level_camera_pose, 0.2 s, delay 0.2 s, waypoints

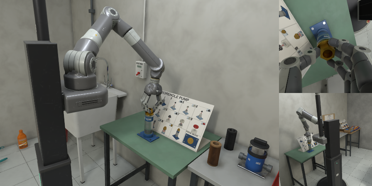R 88 455 1111, -10 99 -4, -95 -11 -28, 31, tips 0 -24 176, 30 15 176, 0 30 179, -30 15 176. Base. Camera 659, 1 30 95, 100 -4 0
R522614528490599496405489472031t500500500i500500500m500500500r500500500 B500500500

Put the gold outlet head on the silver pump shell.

R521614527489599504413489549016t500508498i500501500m500481494r500501500
